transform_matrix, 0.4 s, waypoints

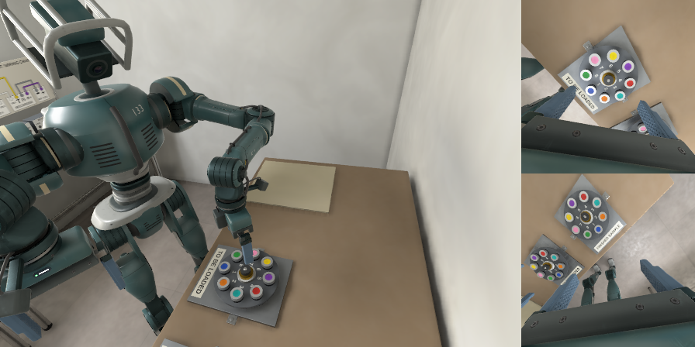R 477 -271 1165, 0 0 -100, -18 -98 0, 110. L 492 44 1032, 0 0 -100, 91 -41 0, 110. Base. Camera 866 -233 1542, -58 59 -56, 75 66 -9
right matrix: 0.985 -0.175 -0.001 0.477 -0.175 -0.984 0.004 -0.271 -0.001 -0.003 -1.000 1.165; gripper: 0.110
left matrix: 0.412 0.911 -0.001 0.492 0.911 -0.412 0.002 0.044 0.001 -0.001 -1.000 1.032; gripper: 0.110
base: 0.000 0.000 0.000

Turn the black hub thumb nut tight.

done
